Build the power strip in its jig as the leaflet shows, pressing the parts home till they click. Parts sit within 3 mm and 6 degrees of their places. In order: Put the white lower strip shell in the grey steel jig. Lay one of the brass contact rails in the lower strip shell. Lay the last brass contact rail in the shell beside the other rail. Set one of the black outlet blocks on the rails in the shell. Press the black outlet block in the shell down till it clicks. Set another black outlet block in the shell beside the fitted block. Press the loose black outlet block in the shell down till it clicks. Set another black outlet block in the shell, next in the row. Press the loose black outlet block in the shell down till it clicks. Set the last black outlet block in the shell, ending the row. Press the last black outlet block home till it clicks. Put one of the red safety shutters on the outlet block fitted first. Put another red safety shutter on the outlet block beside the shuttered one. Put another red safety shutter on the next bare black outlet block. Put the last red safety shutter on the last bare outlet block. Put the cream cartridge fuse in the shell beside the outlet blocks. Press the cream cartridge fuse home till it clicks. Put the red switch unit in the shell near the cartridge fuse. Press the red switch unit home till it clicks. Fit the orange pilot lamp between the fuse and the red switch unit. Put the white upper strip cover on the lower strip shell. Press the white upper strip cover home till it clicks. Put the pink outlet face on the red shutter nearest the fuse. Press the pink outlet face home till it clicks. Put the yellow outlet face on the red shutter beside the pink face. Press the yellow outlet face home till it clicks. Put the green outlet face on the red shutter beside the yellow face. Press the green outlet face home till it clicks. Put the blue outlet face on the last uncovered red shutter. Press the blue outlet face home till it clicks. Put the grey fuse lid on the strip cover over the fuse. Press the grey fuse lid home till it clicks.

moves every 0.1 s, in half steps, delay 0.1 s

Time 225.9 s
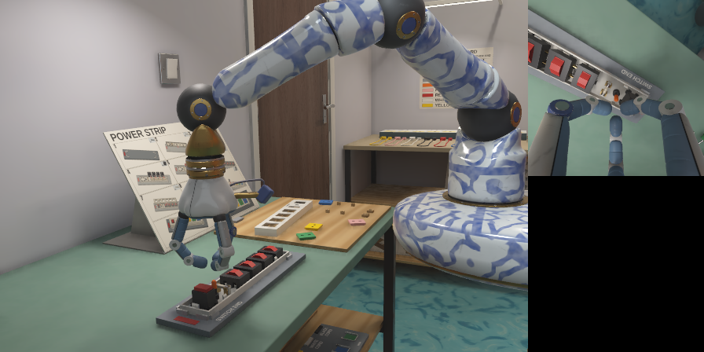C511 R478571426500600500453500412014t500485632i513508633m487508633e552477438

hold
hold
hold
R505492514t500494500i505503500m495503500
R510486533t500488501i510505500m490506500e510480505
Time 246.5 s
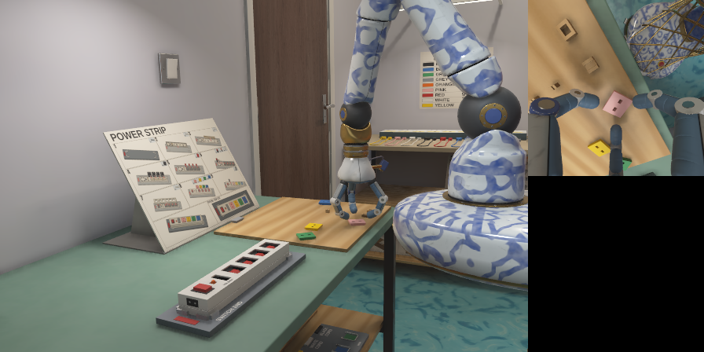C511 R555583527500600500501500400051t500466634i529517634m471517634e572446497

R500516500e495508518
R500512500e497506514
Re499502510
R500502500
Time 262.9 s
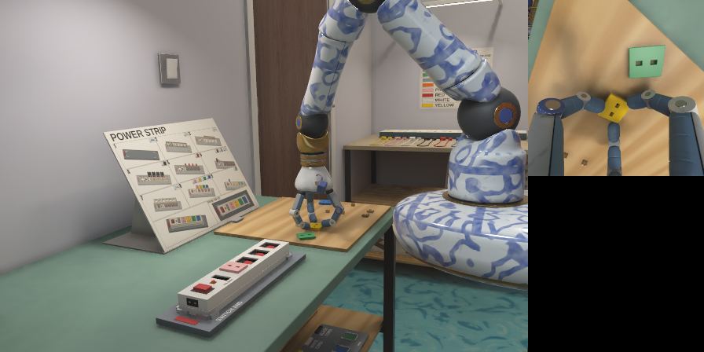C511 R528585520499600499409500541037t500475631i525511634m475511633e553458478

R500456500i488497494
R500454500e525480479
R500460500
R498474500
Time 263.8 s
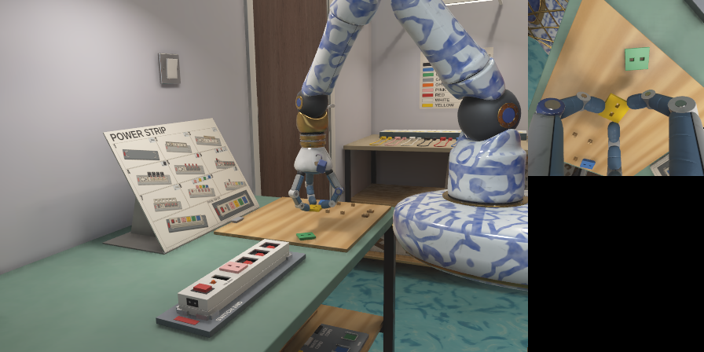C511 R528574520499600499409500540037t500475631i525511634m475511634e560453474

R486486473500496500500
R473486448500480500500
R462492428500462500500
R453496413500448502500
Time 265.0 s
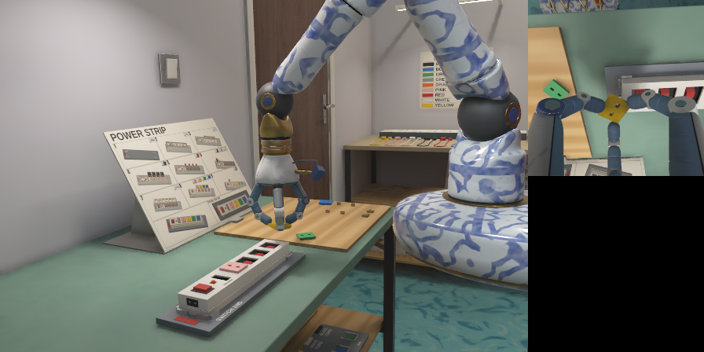C511 R505572475499600499416498446037t500475631i525511634m475511634e563454459

R455500415498438500500e483522479
R461502423498452500500e483522481
R468504440498468502500t500502499e485520483
R475506452498482502500
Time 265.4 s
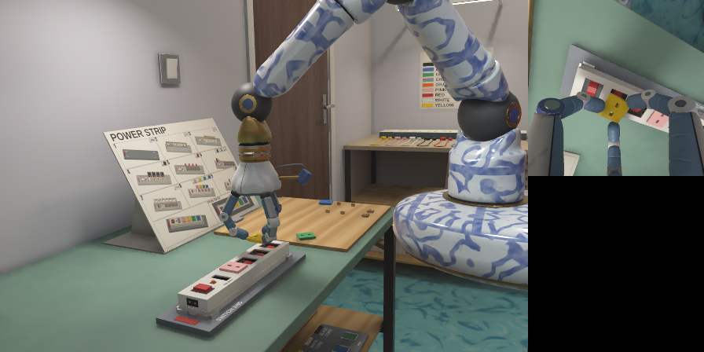C511 R495572457500600498446498416037t500475631i525510634m475510633e559459454

R482508465
R487512477
R493512488
R498508496
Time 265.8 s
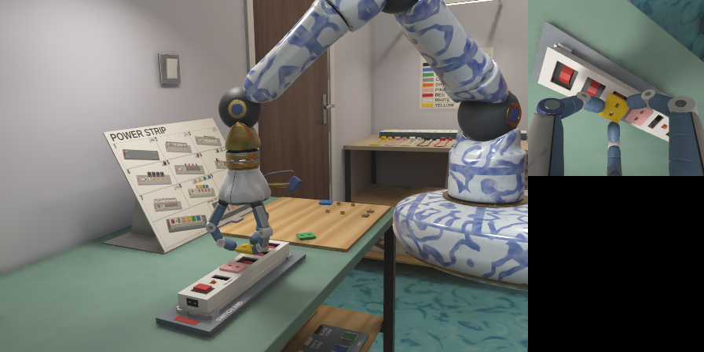C511 R491574449500600497453497412037t500475631i525510634m475510634e556463451

hold
R500500500
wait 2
R500502500
R498506500502498500500
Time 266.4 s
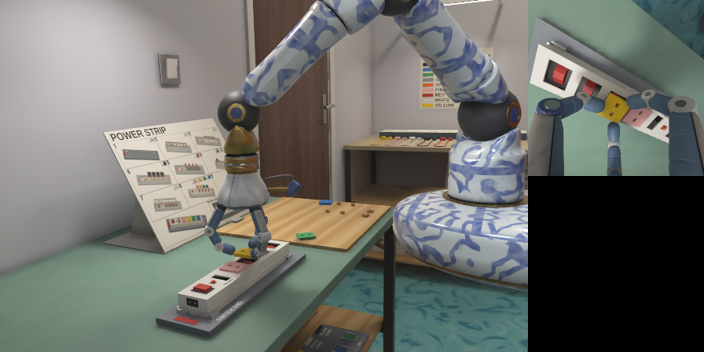C511 R491575448499600497453497412037t500475631i525510634m475510634e556463450

R498510502
R500510502
R502508500
R502508500
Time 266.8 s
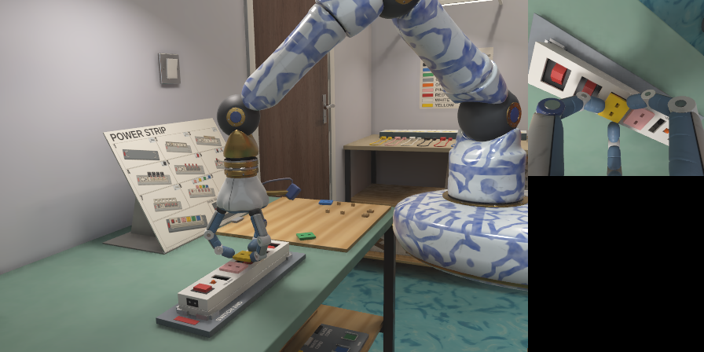C511 R490577448499600498454498411037t500475631i525510634m475510634e555465450

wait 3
R500500500t500501500i494499498m506498498
Rt500500501i499500500m501500500
Rt500499500i501501500m499501500
Rt500498500i502501500m498501500
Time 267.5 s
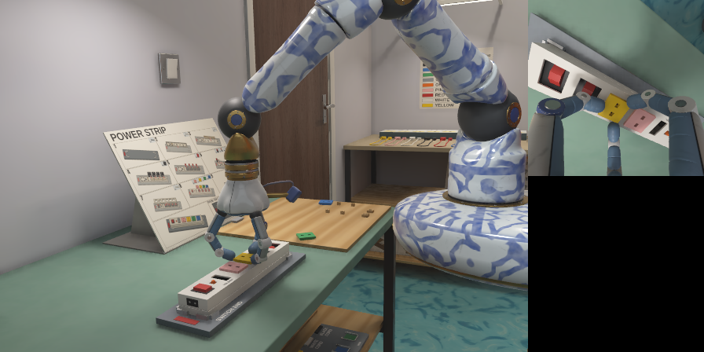C511 R490578448499600498454498411037t500475632i525510634m475510634e555465450

Rt500497500i503502500m497502500
Rt500497500i503502500m497502500
Rt500497500i502503499m498503499
Ri500503499m500503499
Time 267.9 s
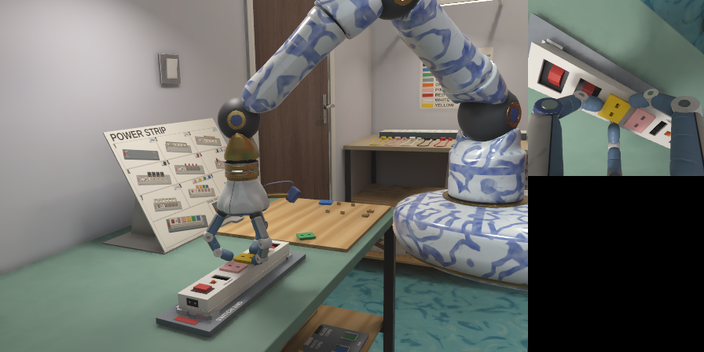C511 R490578448499600498454498411044t500472632i528512634m472512634e555465450

Rt500498501
Rm501501500
R500498500
R500492500502502500500
R500490500504502500500t500504500i494498500m505498500
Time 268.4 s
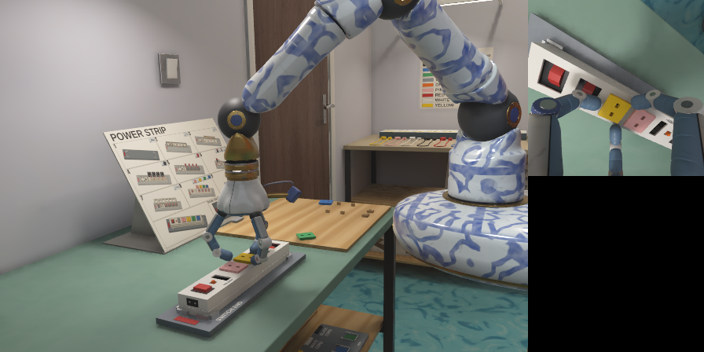C511 R490578448499600498454498411046t500469632i527515633m473515633e555465450

Rt500509500i490495500m510495500
Rt500506500i490495500m510495500
Rt500504500i495497499m505497499
Rt500503500i497498499m503498499
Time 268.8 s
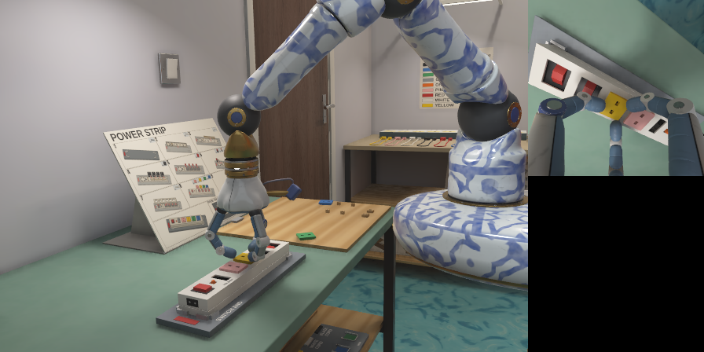C511 R490577448499600500453499412030t500476632i519511633m480511633e555465449

hold
Rt500503500
Rt500500499i498499499m502499499
Rt500502498i495497497m505497497
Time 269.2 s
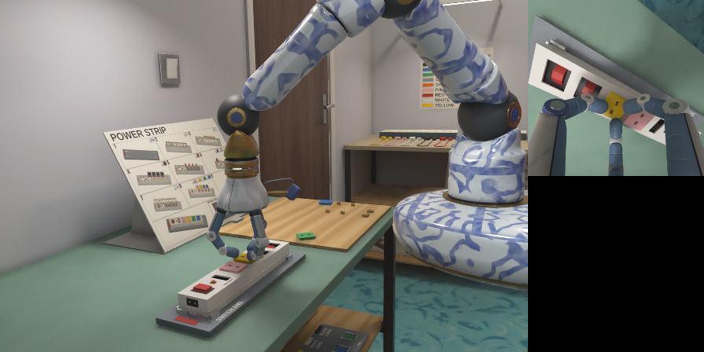C511 R490577448499600500453499412023t500480633i517509632m483509632e555465449

Rt500501500i499500500m501500500
Rt500502499i498499499m502499499
R498500498t500500501i503502502m497502502
Rt500500501
hold
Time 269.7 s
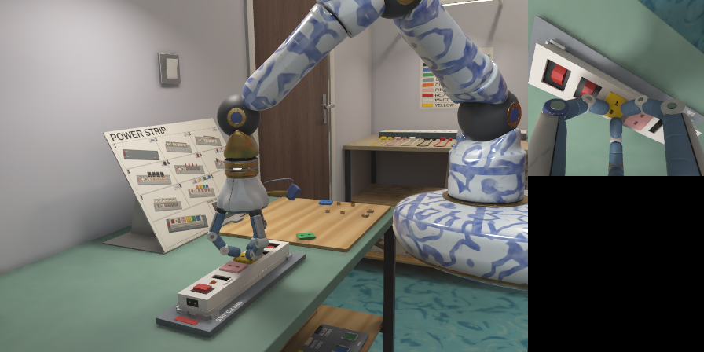C511 R490577448499600500453499412018t500481631i514508631m486508631e555465449

R500502500
R500506500
R500512500
R500516500
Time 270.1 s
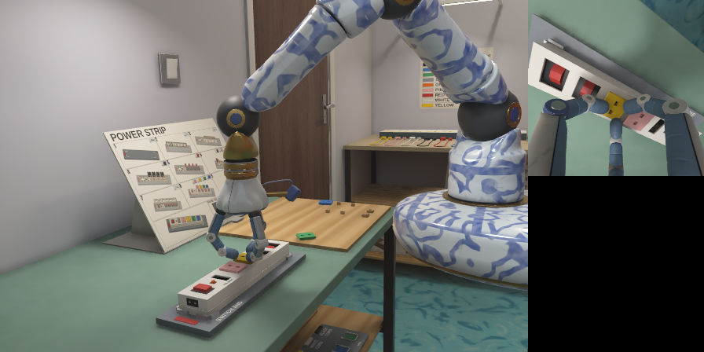C511 R490577448499600500453499412022t500481632i517510632m483510632e555465449

R500522500
R500528500
R500528500i499499500m501499500
Rt500503500i496498499m504497499
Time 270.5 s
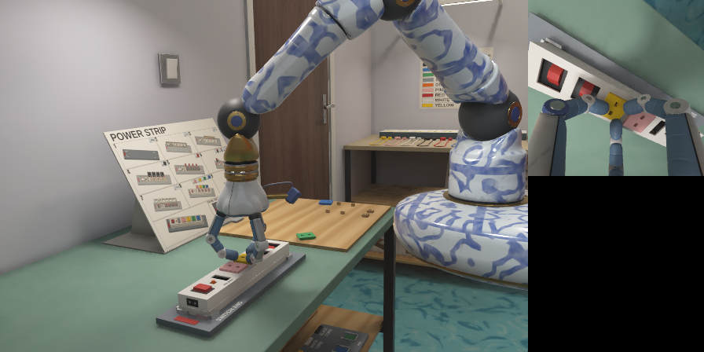C511 R490578448499600499453499412023t500481631i517510631m483510631e554466449

R500520500t500505499i493496498m507496498
R500506500
R500494498t500502501i497498500m503498500
R502484498t500501502i499499501
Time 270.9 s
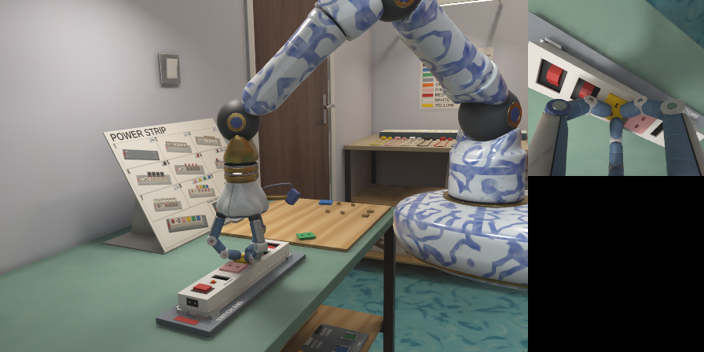C511 R490578448499600500453499412012t500485628i512507628m489507628e554466449

R502474500t500499501i501500501m499500501
R500468500t500492503i508504503m492504503
R498470500t500484504i515509505m485509505
R500474500t500483504i516510505m484510505
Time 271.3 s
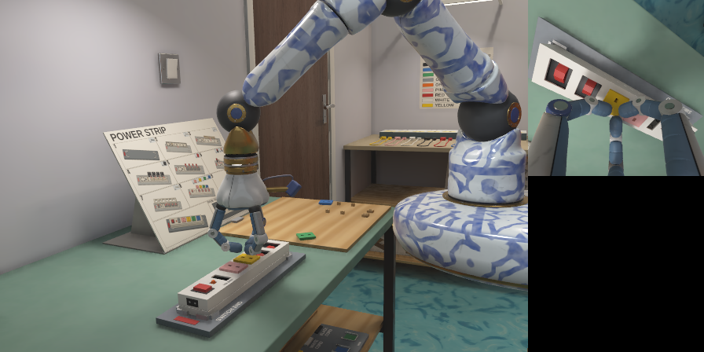C511 R490574448499600500453499412014t500483631i513507630m487507630e556463450

R500484500t500489502
R500492500m494503501
hold
hold
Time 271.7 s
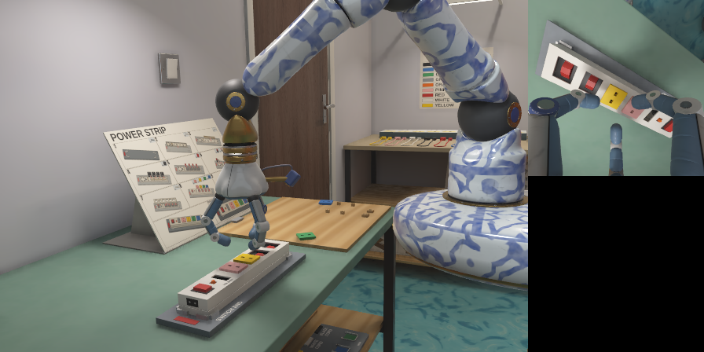C511 R490570448499600500453499412049t500467635i528516634m472516634e558462450

R509494515500500498500i501500500e506494498
R518490533500498498500
R534490560500486500500
R547494583500474500500
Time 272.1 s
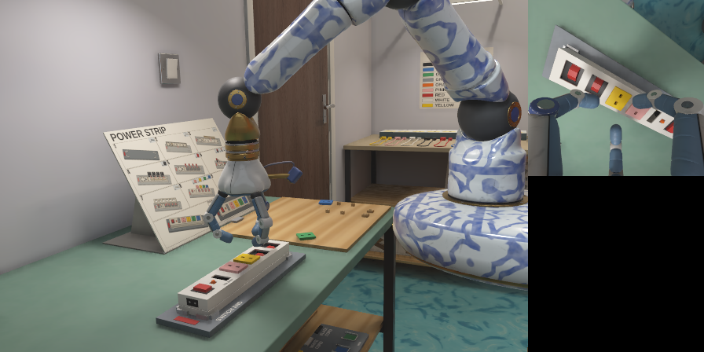C511 R492569451500600500453500412050t500467635i529517635m471516634e559460451

R554496595500468500500
R556498598500466498500
R556500600502462498500
R556500600502462498500e521476549
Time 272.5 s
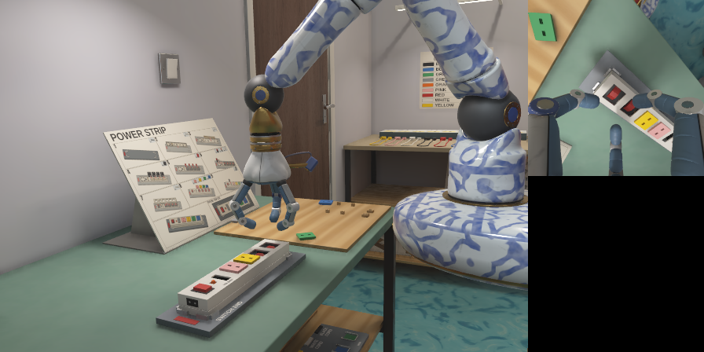C511 R503568470499600499474499404051t500467635i529517635m471516634e564452463

R556500600500464498500e521480549
R554502599500464498500e517484551
R551516589500466498500e505492546
R543532577500468500500
